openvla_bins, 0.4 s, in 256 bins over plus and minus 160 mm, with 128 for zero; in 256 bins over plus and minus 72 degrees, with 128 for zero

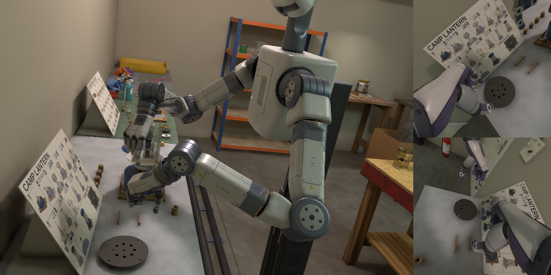R -206 65 1161, -5 95 32, -27 29 -92, 36, tips 15 12 124, 16 81 125, 7 44 74, -10 40 67, -21 39 60. L -173 188 989, -11 86 49, 97 20 -14, 35, tips 15 -12 125, 15 -81 125, 7 -43 74, -10 -40 66, -22 -39 60. Base. Camera 1538, 15 -93 -33

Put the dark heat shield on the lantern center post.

110 193 116 116 172 134 77 128 128 128 128 129 128 128 127 128 128 129 127 129 128 128 102 204 123 146 100 118 80 128 127 128 129 133 128 127 128 128 128 128 128 129 128 128 128 128 128
